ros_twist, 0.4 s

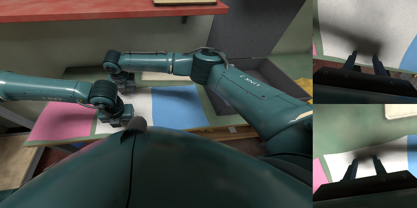R 503 83 20, 21 -2 -98, -6 -100 1, 44. L 323 96 23, 7 -1 -100, -7 -100 0, 47. Base. Head -8 55. Camera 101 -10 459, 57 -8 -82, -14 -99 0

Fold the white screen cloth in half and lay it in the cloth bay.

right_twist: {linear: {x: 0.000, y: 0.000, z: -0.024}, angular: {x: 0.00, y: 0.00, z: 0.00}}
right_gripper: {position: 0.044}
left_twist: {linear: {x: -0.001, y: 0.000, z: -0.027}, angular: {x: 0.00, y: 0.00, z: 0.00}}
left_gripper: {position: 0.047}
cmd_vel: {linear: {x: 0.000, y: 0.000}, angular: {z: 0.000}}
head: {pan: 0.00, tilt: 0.00}
